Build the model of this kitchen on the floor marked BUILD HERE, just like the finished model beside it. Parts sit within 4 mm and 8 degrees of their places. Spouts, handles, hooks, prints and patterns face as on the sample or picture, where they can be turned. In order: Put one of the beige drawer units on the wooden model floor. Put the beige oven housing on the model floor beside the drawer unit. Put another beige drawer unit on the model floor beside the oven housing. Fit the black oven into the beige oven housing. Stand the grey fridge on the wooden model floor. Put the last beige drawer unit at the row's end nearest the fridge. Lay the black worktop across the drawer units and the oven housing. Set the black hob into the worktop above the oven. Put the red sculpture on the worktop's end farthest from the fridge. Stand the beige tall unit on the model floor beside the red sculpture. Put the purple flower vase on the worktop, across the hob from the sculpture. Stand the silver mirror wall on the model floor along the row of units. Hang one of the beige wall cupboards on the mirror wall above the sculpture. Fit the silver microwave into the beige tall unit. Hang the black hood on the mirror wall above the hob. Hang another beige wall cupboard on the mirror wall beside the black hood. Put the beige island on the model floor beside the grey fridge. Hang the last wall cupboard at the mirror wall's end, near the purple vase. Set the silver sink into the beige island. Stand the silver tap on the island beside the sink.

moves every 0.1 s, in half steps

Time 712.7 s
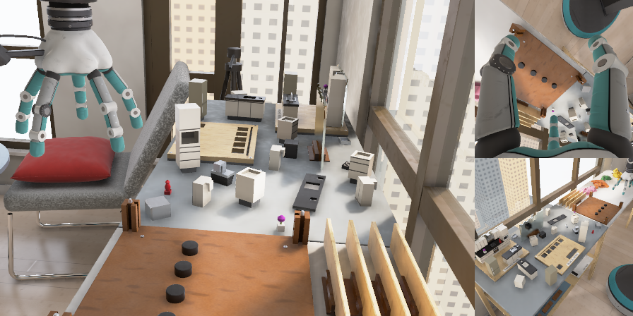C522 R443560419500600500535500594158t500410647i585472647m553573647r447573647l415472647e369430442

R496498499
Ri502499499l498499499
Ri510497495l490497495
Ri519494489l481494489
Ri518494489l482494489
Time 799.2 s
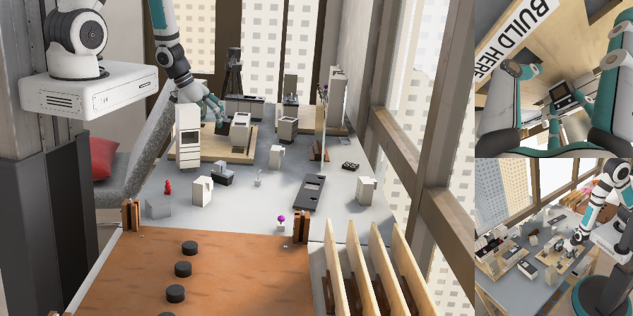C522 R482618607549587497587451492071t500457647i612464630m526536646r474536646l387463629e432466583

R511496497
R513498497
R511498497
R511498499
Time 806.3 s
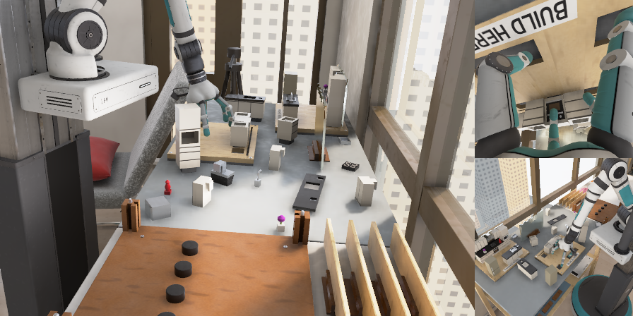C522 R484619611531595498592471527115t500434647i612464630m539553647r461553647l387463629e436467581

R490498498
R482496500
R477496501
R477496501
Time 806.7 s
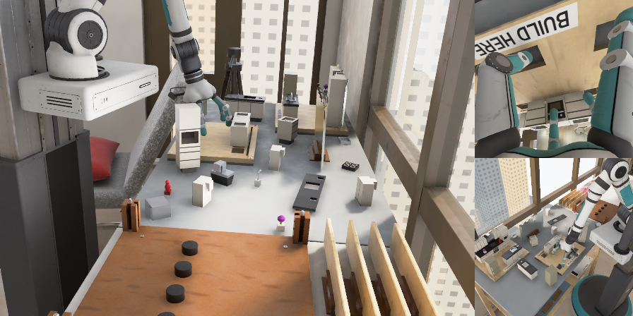C522 R481619611531595498592471527115t500434647i612464630m539553647r461553647l387463629e434466581

R484496500
R492498498
hold
hold
hold
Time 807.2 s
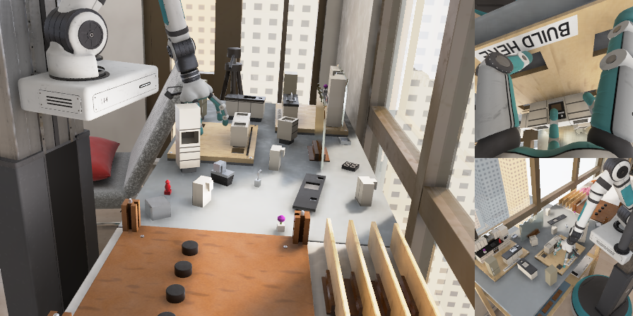C522 R479618611531595498592471527116t500434647i612464630m539553647r461553647l387463629e433466581

hold
hold
R499490504501502502500t500503500m498497500r502498500
R498478510501506502500t500507500m496495500r504495500
R496462517503512505500t500510500m494492500r506492500
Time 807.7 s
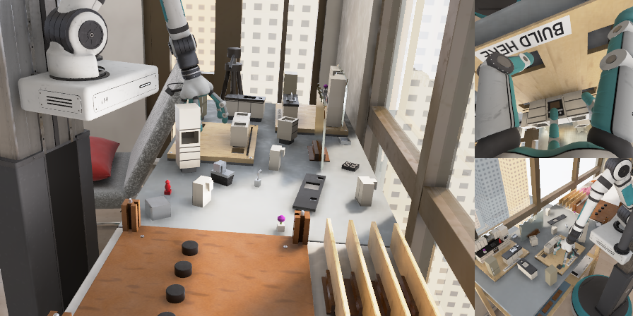C522 R479615613530595497593472524108t500438647i612464630m537550647r464551647l387463629e432465580

R494448525506516510500t500510500m493491500r506491500
R493434535507520512500m493490500r507490500
R493424546507524514500t500506500m493490500r507490500
R490420555508530518500t500504500m497496500r503496500
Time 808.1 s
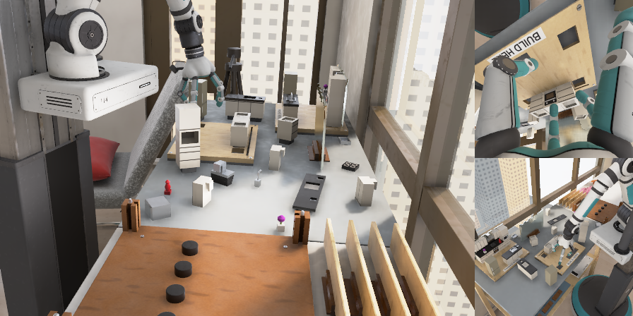C522 R477601622520598498598480507084t500448647i612464630m529540647r471540647l387463629e426460573

R487424563507536522500t500505500m497496500r503496500
R486434573506540524500t500505500
R486448583506542524500t500502500m500499500r500499500
R484462591504532517500t500503499i499500500m498498499r502497499l501501501
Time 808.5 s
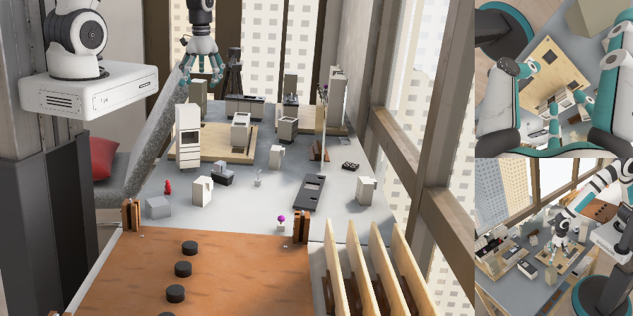C522 R474588639503600500597497477078t500452647i612464630m527537647r473538647l387463629e425460574

R483474595501518511500t500502500i501499499m499499500r501499500l500501500
R480482596t500503499i501500499m498498499r502498499l501500500
R481486594t500502500i501500499l502501502
R481496584t500501500i502499498m501500500r499500500l499499499
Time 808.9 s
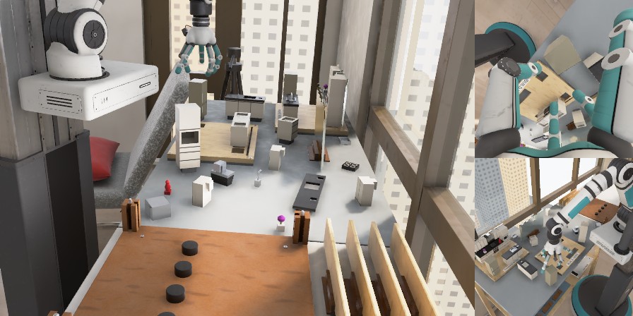C522 R470584660500600499596500473073t500455646i611464631m526536646r474536646l389464630e427465584

R486508566m501501501r499501501
R492518539
R497520514
R498516500
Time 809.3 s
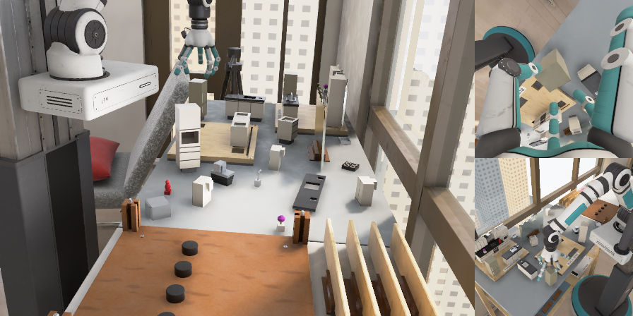C522 R469588668500600499596500473075t500455646i613463629m527537647r473537647l388463629e428470592

hold
hold
R500498498
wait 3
R500496498
hold
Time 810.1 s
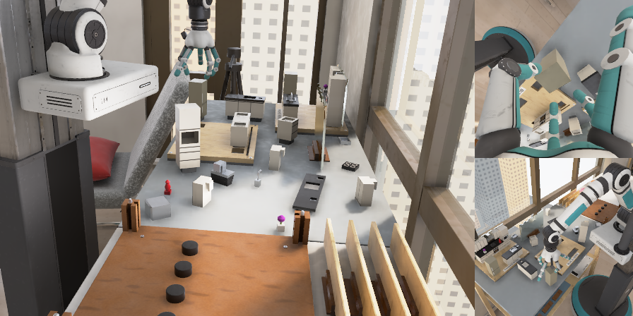C522 R469588668500600500596500473075t500455646i613463629m527537647r473537647l387463629e428470592

hold
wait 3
R499506498
R499514498
R499526498
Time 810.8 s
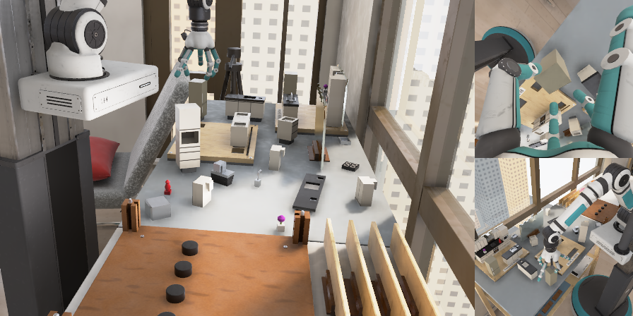C522 R469590668500600500596500473075t500455646i613463629m527537647r473537647l387463629e429471592

R499534498
R499538498
R499536498t500501500m498498499r502498499
R499530498t500505500m496496499r504495499
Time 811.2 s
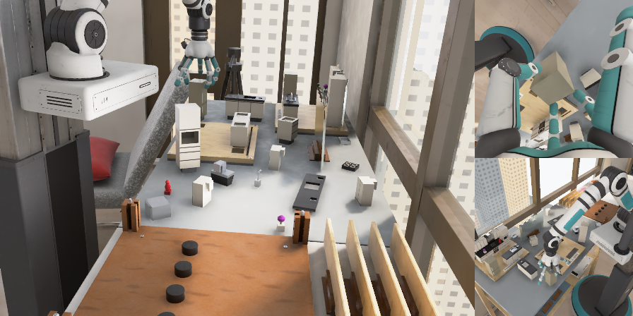C522 R469598668500600500596500473074t500455646i613463629m527537647r473537647l387463629e430474596

R499518498m497496500
R499508498t500501500m499499500r501499500
Rt500505499i499501501m497496499r503496499l502501502
Rt500500501i500501500m500499500r499500500l499500500
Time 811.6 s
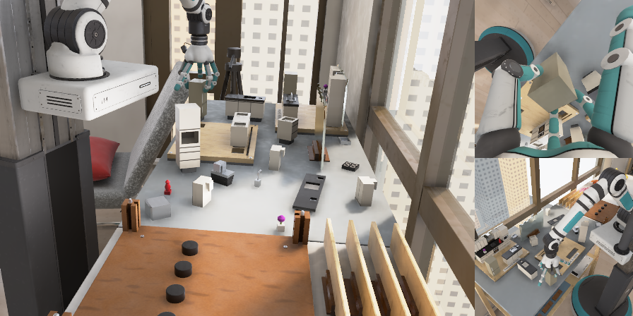C522 R469601668500600500596500473066t500459646i613463629m524533646r476533646l388463629e431475597

Rt500504499i499501501m498497499r502497499l501501501
Rt500500501i501500499m500500501r500500501l499500499
Rt500504500m498497501r502497501
Rt500504501m498497501
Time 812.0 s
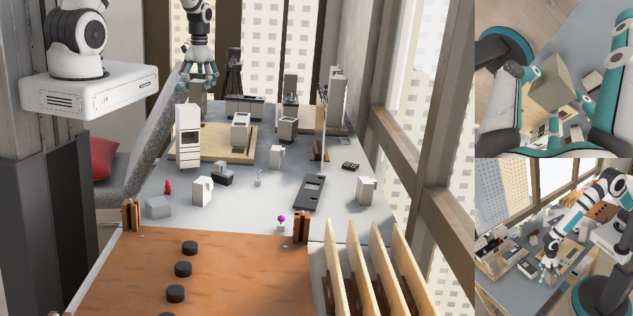C522 R469601668500600500596500473061t500462647i612464630m523531647r477531646l390464632e431475597

Rt500505500m497496500r503496500
Rt500505500m497495500r503496500
Rt500503499m498498499r502498499
Rt500507497i496501503m497495498r503495498l500500499
Rt500511495i494502505m495493496r505492496l503501503
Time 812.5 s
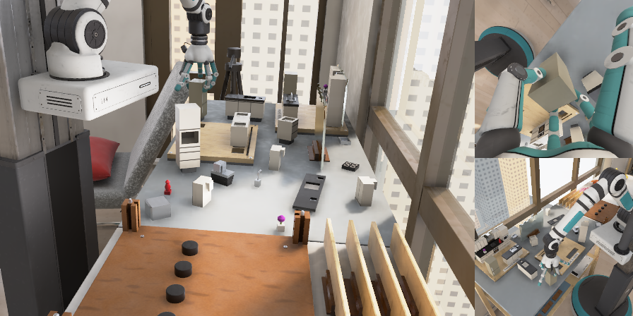C522 R469601668500600500596500473054t500466647i612464630m520528647r479529647l390465632e431475597

Rt500511495i494502505m495492496r506492496l506502505
R500496498t500511496i494502505m494491497r506491497l506502505
R500488498t500511496i494502505m495492497l506502504
R499478498i494502505r505492497l505501504
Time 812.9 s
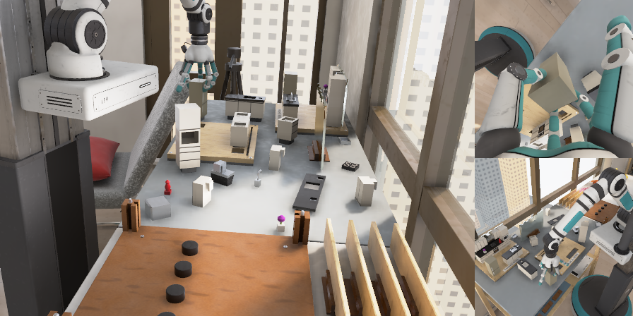C522 R469600668500600500596500473052t500467646i605466636m520528646r480528646l397467638e431474596

R499474498i494502504
R499474498500498500500i493502504l505501503
R500482498i493502504l503501502
Ri493502504m496491497r504491497
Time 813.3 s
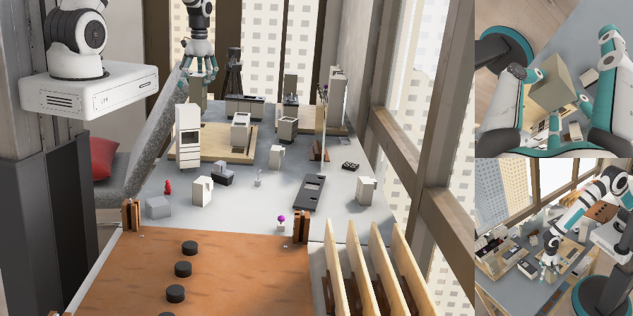C522 R469596668500600500596500474052t500467646i597469641m520528646r480528646l402468641e430473594

Ri493502504l502501501
hold
hold
R499496496500494500500i497501501l503501501
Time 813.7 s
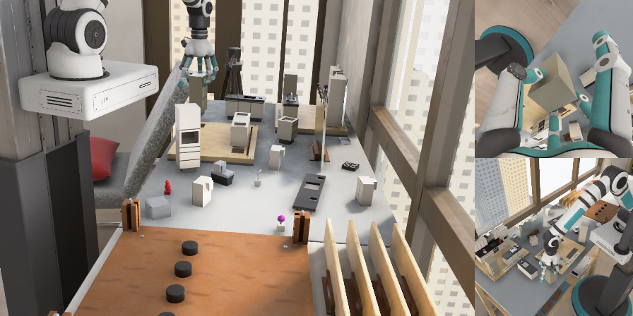C522 R469596668500600500596500474052t500466646i591471644m520527646r480528646l404469642e430473594

R499494494502488500500
R500488490502476500500l503501502
R502484484502464500500l504501502
R503482480502454500500
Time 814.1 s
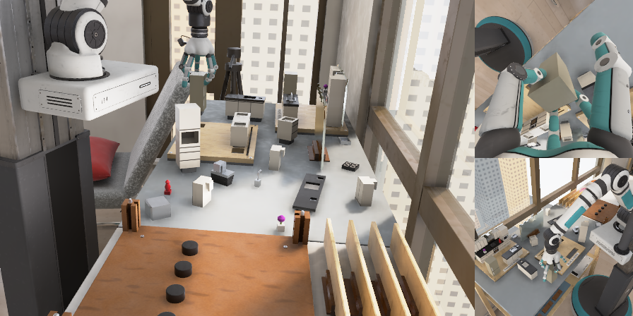C522 R469594666500600501600500491052t500466646i589471645m520527646r480528646l407470644e429471592

R503480478501448502500l502501501
R503478478501444502500l501501500
R501478478502444500500
R501478478502446500500
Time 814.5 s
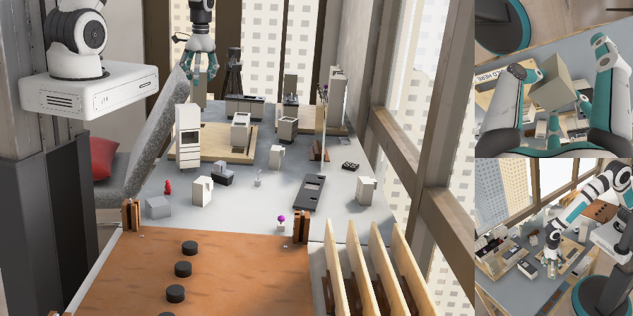C522 R469590662498600502595501531052t500466646i589471645m520527646r480528646l410471645e429468588

R503478480502446500500
R503478478502444500500
R503478478504444501500
R501480478504444499500
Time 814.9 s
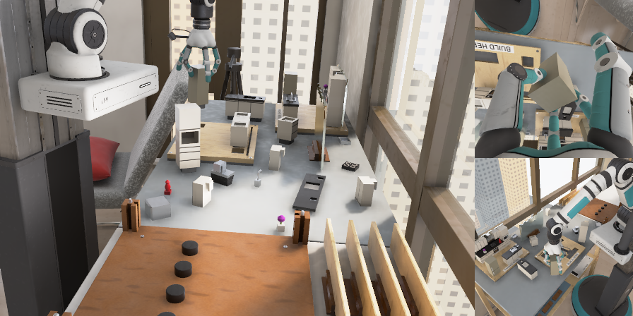C522 R470586657497600503574500567052t500466646i589471645m520527646r480528646l410471645e428465584

R501482478504444499500
R501484480504444499500
R503486478502444500500
R503490478502444499500
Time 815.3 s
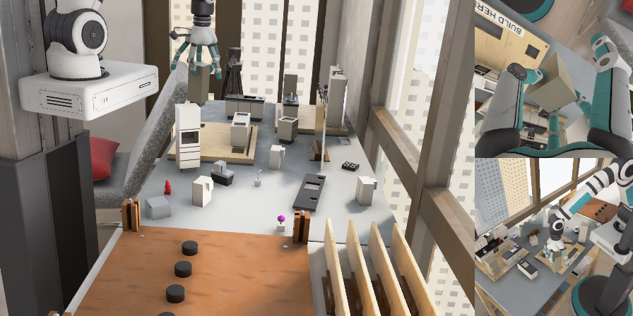C522 R471583653496600504540498592052t500466646i589471645m520527646r480528646l410471645e426463579

R503494478504444499500
R501496478504444499500
R501498478504446499500
R501502478504446499500
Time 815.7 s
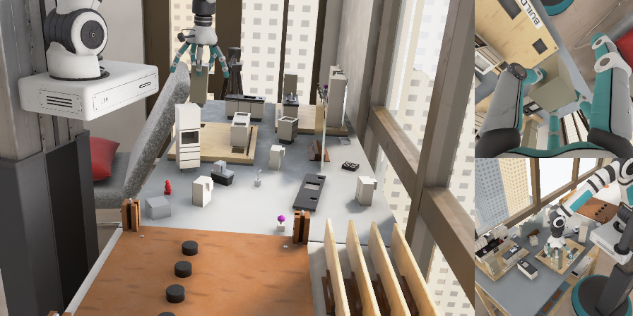C522 R471582649495600506499494600052t500466646i589471645m520527646r480528646l410471645e426461576

R501504478505444497500m497491497r503491497l501500500
R503504478505444497500
R503504478505444497500
R503504478505444497500
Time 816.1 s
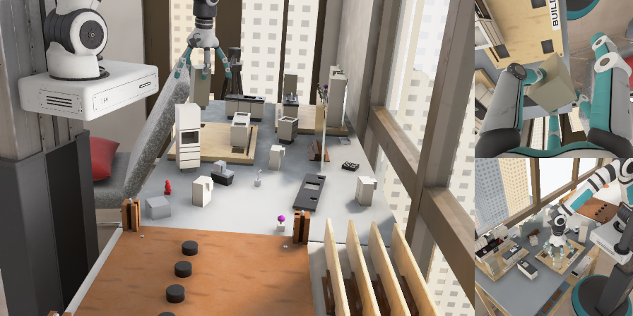C522 R472584644494600507458491590052t500466646i589471645m520527646r480528646l411472645e426460574

R501504480507444498500
R501504478506446499500
R501504478505446497500
R501504478505444497500
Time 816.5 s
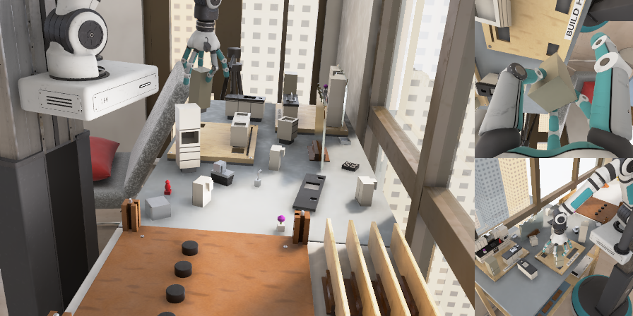C522 R473585640492599508425489565052t500466646i589471645m520527646r480528646l411471645e426460572

R501506478507444498500
R503506478507444496500
R503504480507446496500
R500504482505452497500
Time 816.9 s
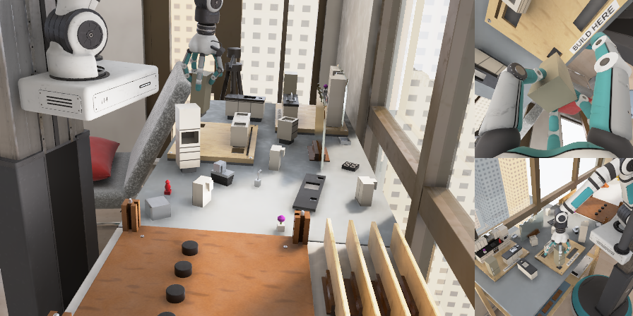C522 R473587636491599510405489528052t500466646i589471645m520527646r480528646l411471645e427459571

R500506484505460497500
R501512488503474497500
R499514494502488499500
R499508498
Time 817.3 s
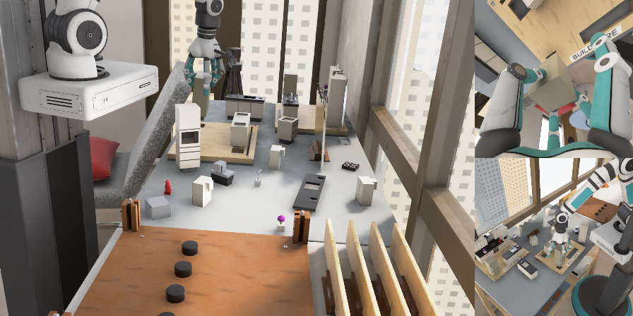C522 R474589634491599510401490507052t500466646i589471645m520527646r480528646l411471645e427460571

R499502498
R499498498
hold
hold
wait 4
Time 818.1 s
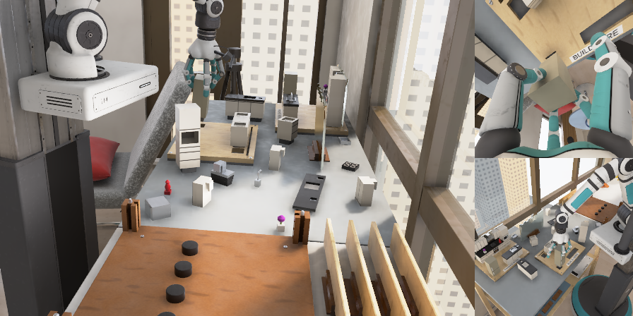C522 R473590634491599511401490507052t500466646i589471645m520527646r480528646l411471645e428460571

R498508500
R498516500
R498516500
R498512500
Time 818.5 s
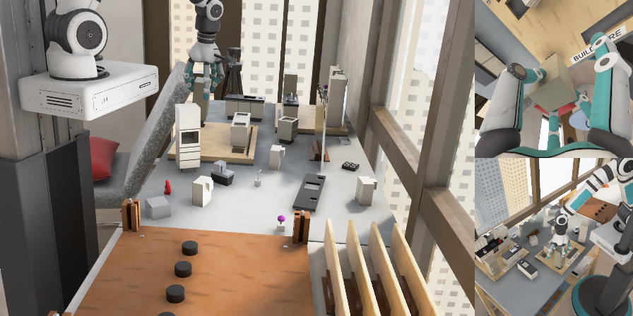C522 R473593634491599510401490507052t500466646i589471645m520527646r480528646l411471645e429461572

R499510498r503490497
R499506498
R501502496
R503500495
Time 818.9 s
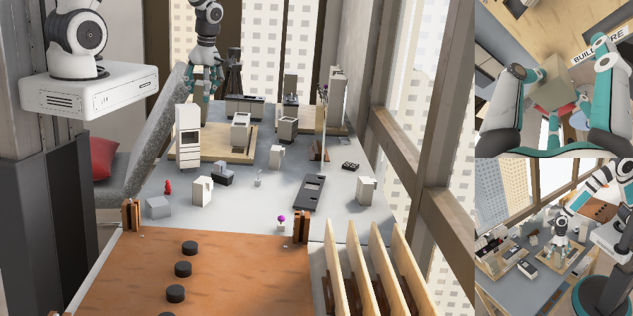C522 R473595634491599510401490507052t500466646i589471645m520527646r480527646l411471645e430461573

R501500496499500498500
R498500500495500495500
R491500504492500492500
R487500509490500491500
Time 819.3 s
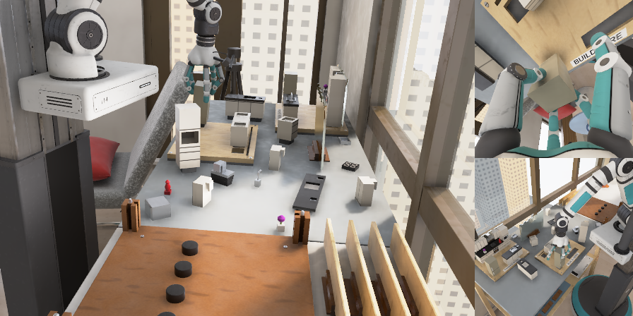C522 R473595634494600507400493507052t500466647i589471645m520527646r479527646l411471645e429461574

R487502511490500489500
R489504510492500490500
R490506506495500495500
R495506503
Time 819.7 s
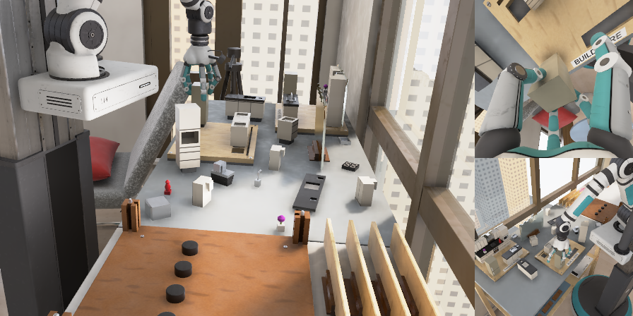C522 R471597636500600501400500508052t500466647i589471645m520527646r479527646l411471645e428462577

R498506500
R499506498
R499504498
hold
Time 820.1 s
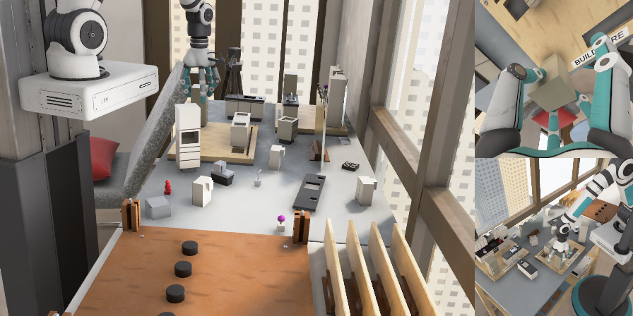C522 R471598636500600501400500508052t500466647i589471645m520527646r479527646l411471645e428463578

hold
Rt500509497m498493498r502493497
R499500498t500503499m499498499r501498499
Rt500499500m500501500r500501500
hold
Rt500499500m501501500r499501500
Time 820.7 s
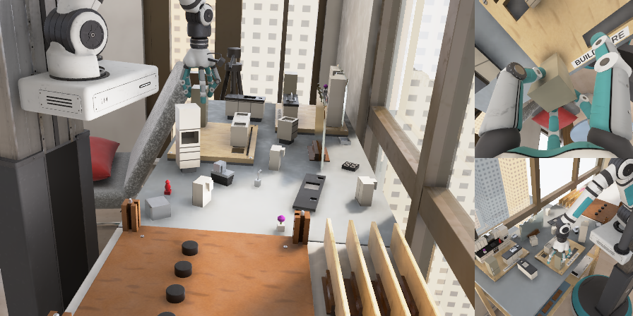C522 R471599636500600501400500508055t500464647i589471645m520529646r479529647l411471645e428463578

hold
Rt500497500i503499499m503502500r498502500l497499499
Rt500494500i510497495m504505500r496505500l490497495
Rt500494500i516495491m504505500r496505500l487496493
Ri515495490m503504500l487496492
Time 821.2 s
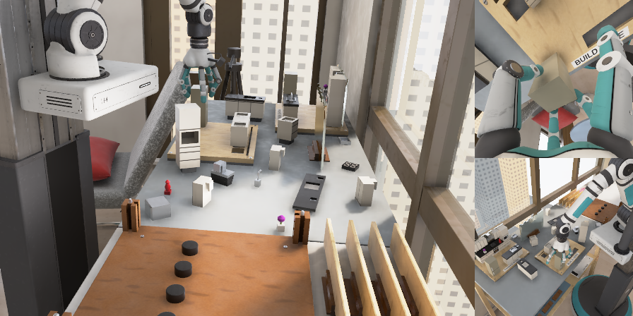C522 R471599636500600501400500508066t500458647i600468640m524533646r476533647l402468640e428463578

Ri512496491l488496492
Ri510497492l490496493
Rl492497494
Ri505498496l494498495
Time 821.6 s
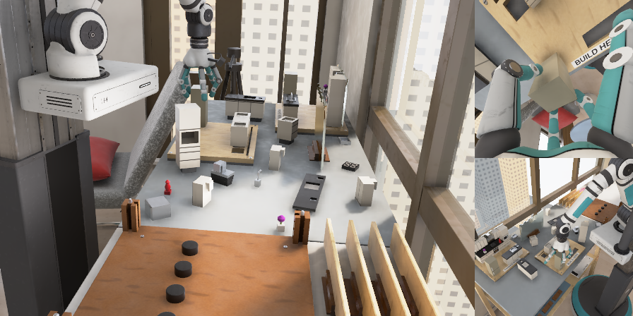C522 R471599636500600501400500508069t500457647i612464630m525534647r475534647l389464631e428463578

hold
hold
R500488498
R500474498
R499456498
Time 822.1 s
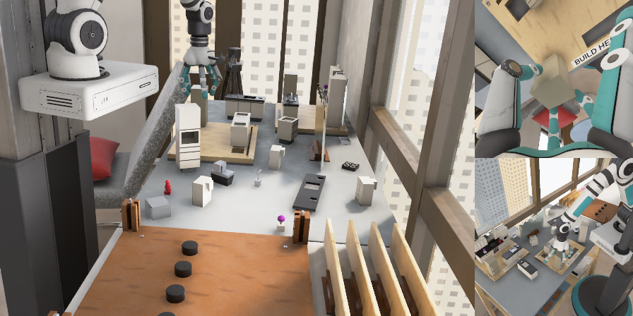C522 R471596636500600501400500508069t500457647i613463629m525534647r475534647l388464630e428462577

R501442496t500499500m501501500r500501500
R523442491t500497500m501502500r499502500
R547452487
R566470481r499502500
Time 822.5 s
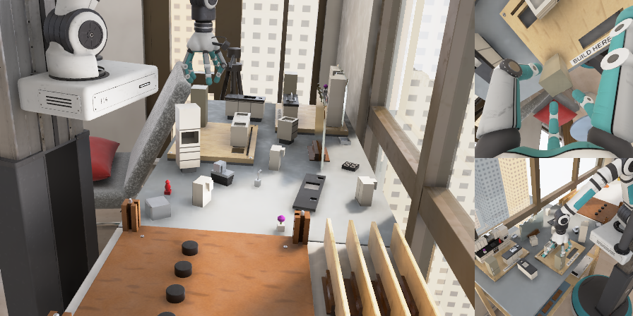C522 R476585635500600501400500508072t500455647i613463629m526536647r474536647l387464630e425459571

R580486476500502500500m501501500
R589496473502508499500
R596498470507514496500
R598504469510518494500
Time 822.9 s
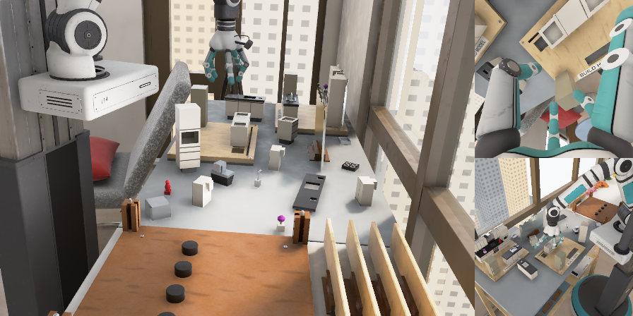C522 R495583630501600504401500513074t500454647i613463629m527537647r474537647l387464630e433462571

R598510469512520493500
R596518470514522493500
R594524470514522493500
R592532471514522495500
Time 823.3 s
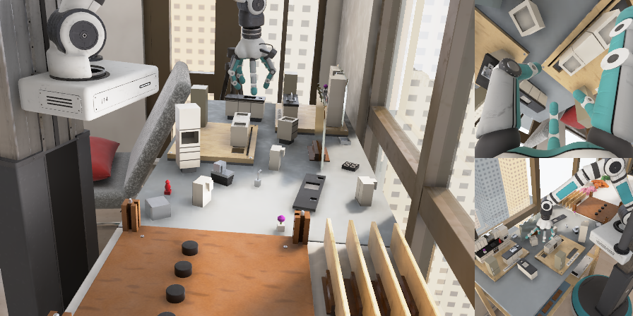C522 R517587623506599513404502529075t500454647i613463629m527537647r474537647l387464630e443466570

R589538473514520495500
R587542472514520495500
R583544473512520495500
R569544478511516497500
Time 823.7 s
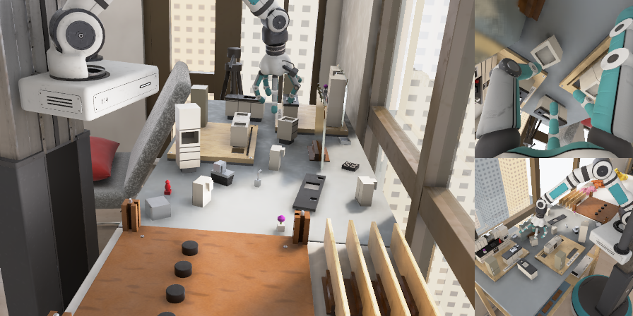C522 R537597618511597521410501543075t500454647i613463629m527537647r474537647l387464630e456474569

R549544483509512498500
R525536490505508497500
R507524496
R498510500
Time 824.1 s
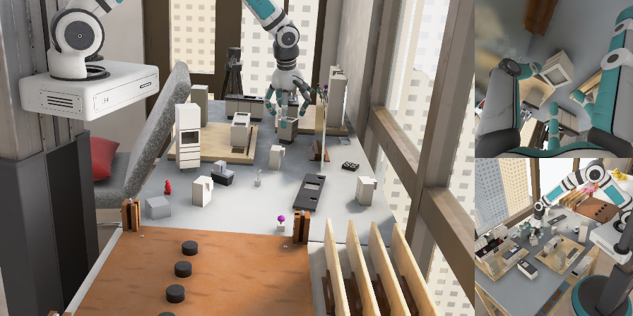C522 R544605615513596524413500549075t500454647i613463629m527537647r474537647l387464630e463480569

hold
hold
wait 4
R496496501
hold
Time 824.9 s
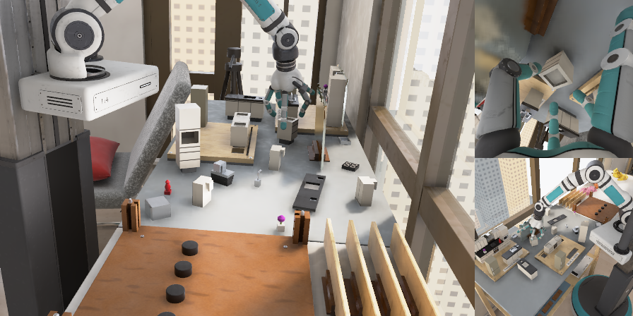C522 R544605616513596524413500549075t500454647i613463629m527537647r474537647l387464630e463480569

R496498499
hold
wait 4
R498506500
R498518500
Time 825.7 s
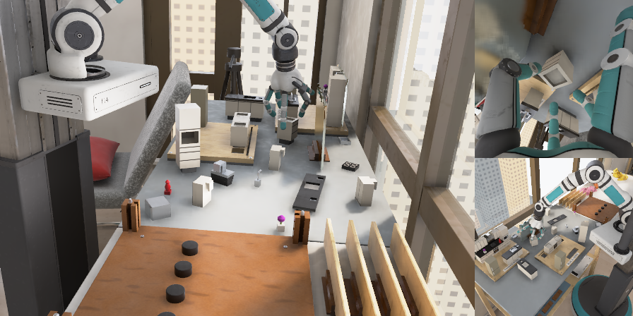C522 R544606616513596524413500549075t500454647i613463629m527537647r474537647l387464630e463480570

R498532500
R498538500t500503500m499499500r501498500
R496534499t500506500m497496500r503496500
R496522499
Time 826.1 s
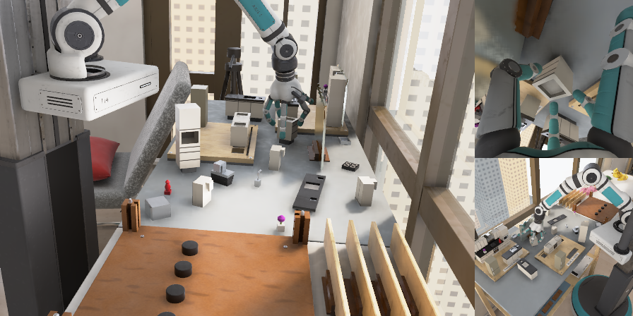C522 R544614616513596524413500549071t500457647i613463629m526536647r474535647l387464630e466484571

R497510497500502500500t500502499m499499500r501499500
Rt500506498i499501501m497496499r503496499l501500501
Rt500501500i500500499m499499500r501499500l500500499
Ri500500499
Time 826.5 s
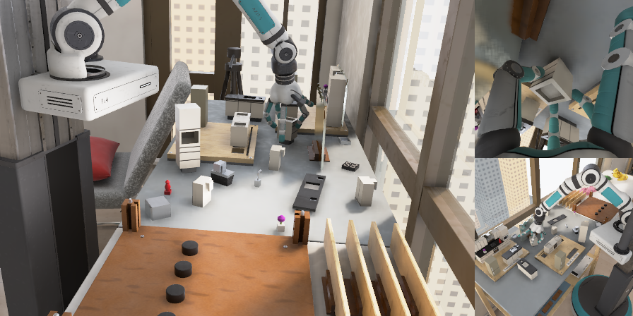C522 R544615616513596524413500550061t500463646i612464630m523532646r477532646l388464630e467485571

Rt500502501m498497501r502497501
Rt500505500m497496500
Ri501500500r503496500
Rt500505500m497495500r504495500
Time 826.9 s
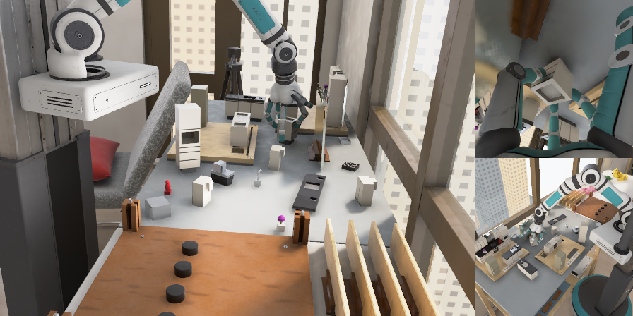C522 R544615616513596524413500550056t500465647i613463629m521529647r479530647l391465633e467485571

Rt500502499m499498499r502498499
Rt500505498i496501504m497496498r503496498l498499498
Rt500508497i494502506m496495498r504494497l502500501
R498496500t500508497i493502506m496495498l504501504
